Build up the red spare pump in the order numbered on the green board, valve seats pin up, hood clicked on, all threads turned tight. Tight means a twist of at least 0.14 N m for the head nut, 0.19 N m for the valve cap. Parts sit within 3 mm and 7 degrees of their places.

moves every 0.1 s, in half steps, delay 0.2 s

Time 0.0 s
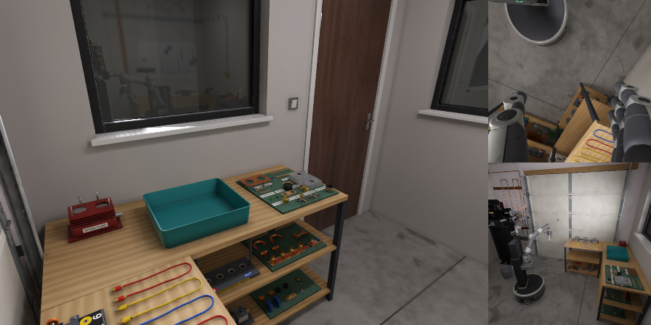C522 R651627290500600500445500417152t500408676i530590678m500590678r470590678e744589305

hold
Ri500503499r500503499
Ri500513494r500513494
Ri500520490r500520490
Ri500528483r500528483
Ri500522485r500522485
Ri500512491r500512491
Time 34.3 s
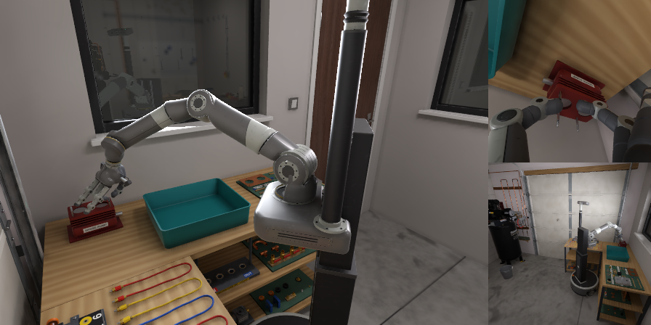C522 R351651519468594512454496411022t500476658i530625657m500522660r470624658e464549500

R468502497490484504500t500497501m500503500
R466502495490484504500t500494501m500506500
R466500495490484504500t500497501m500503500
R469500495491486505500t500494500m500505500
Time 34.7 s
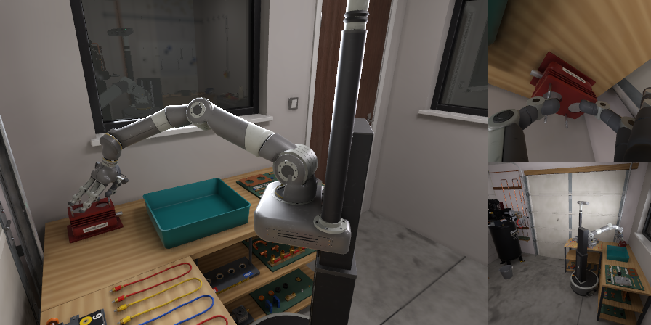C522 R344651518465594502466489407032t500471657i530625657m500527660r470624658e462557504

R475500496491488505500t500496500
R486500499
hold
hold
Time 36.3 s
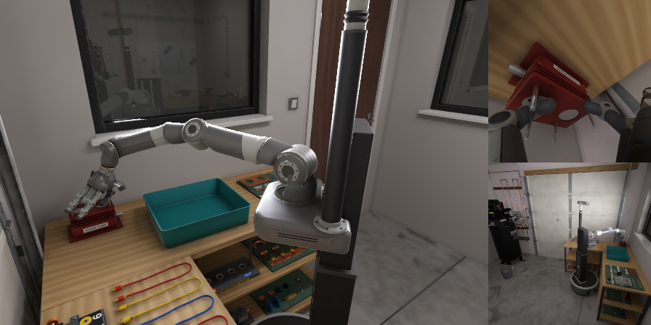C522 R337662517462592490476480405044t500465658i530625657m500533660r470624658e457575504

hold
R500500500
R503500497
R507500496
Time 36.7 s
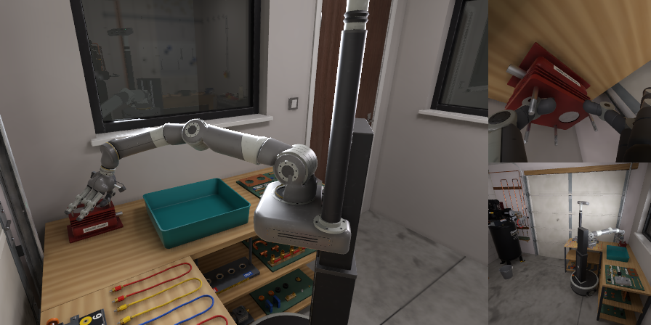C522 R337662517462592490476480405044t500465658i530625657m500533660r470624658e457576504

R510498496
R512500495
R512500492
R515500490e512484513
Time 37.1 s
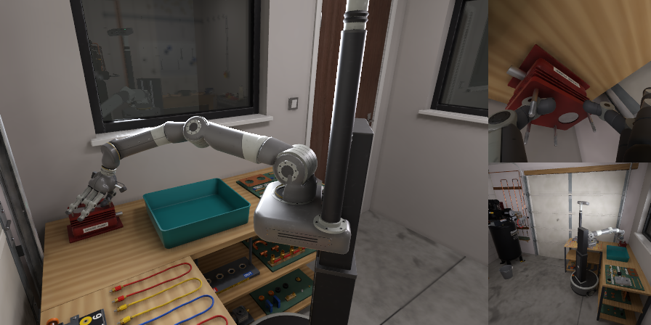C522 R338662516462592490477481405044t500465658i530625657m500533660r470624658e458573505

R518500487
R521498487t500501499
R522496486
R525496483t500503498
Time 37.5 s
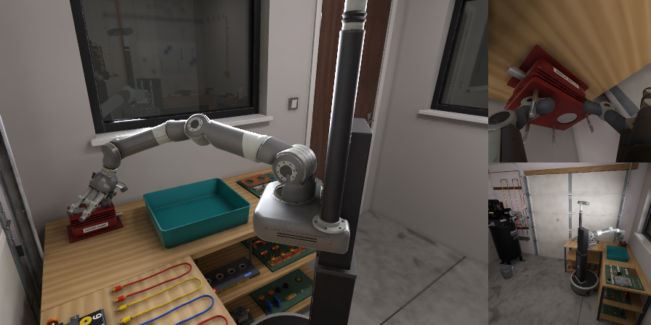C522 R339662516462592490480481404046t500463659i530625657m500533660r470624658e460571507

R525496483
Rt500505497
R522496486t500506497
hold
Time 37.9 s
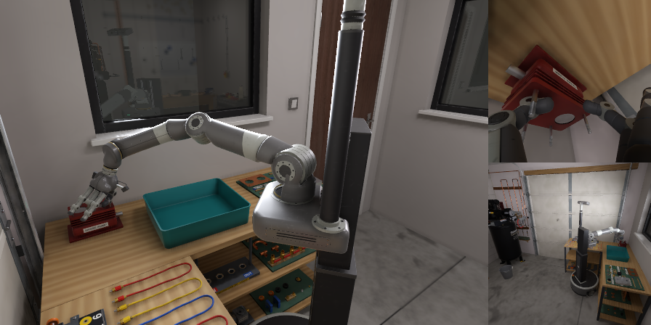C522 R340662515462592488483480403048t500461659i530625657m500533660r470624658e461570508

Rt500507497
Rt500507497
Rt500508496
hold
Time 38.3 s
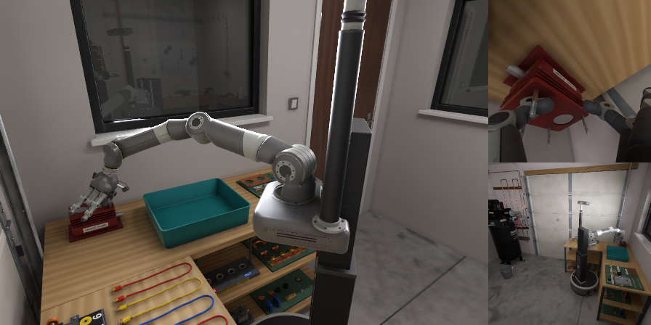C522 R340662515462592488483480403047t500462659i530625657m500533660r470624658e461570509

hold
Rt500507496
hold
hold
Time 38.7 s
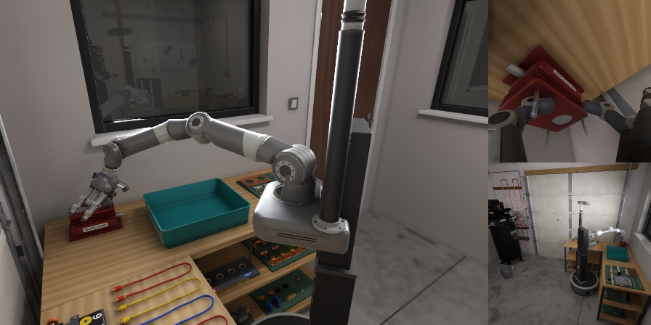C522 R340662515462592488483480404045t500464658i530625657m500533660r470624658e461570509

hold
hold
hold
hold
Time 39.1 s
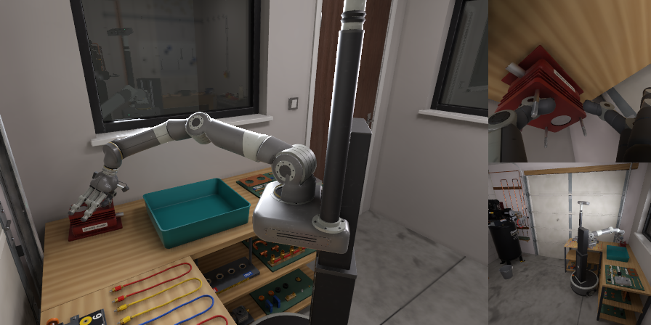C522 R340662515462592488483480404045t500465658i530625657m500533660r470624658e461570509

hold
Rt500506497
hold
hold
